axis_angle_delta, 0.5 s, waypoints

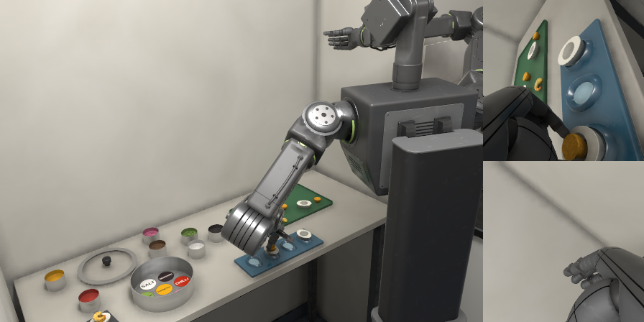R 503 17 655, 51 86 -2, 83 -50 -25, 81, tips 13 -10 103, 18 89 104, 3 90 105, -11 90 102, -24 88 86. L 269 290 45, 19 25 -95, -78 63 1, 14, tips 13 -20 104, 12 -58 105, 6 -36 58, -8 -35 51, -18 -33 47. Base. Camera -883 573 871, 90 -16 -40, -20 -98 -6

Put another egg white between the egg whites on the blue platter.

right position: 0.0 0.0 0.0; rotation: 0.62 -0.79 0.00 0.1
left position: 0.0 0.0 0.7; gripper: 1.7; thumb: 0.0 0.2 0.0; index: 0.0 -0.2 0.0; middle: 0.0 0.0 0.4; ring: 0.0 0.0 0.2; little: 0.1 0.0 0.1
base: 0.0 0.0 0.0
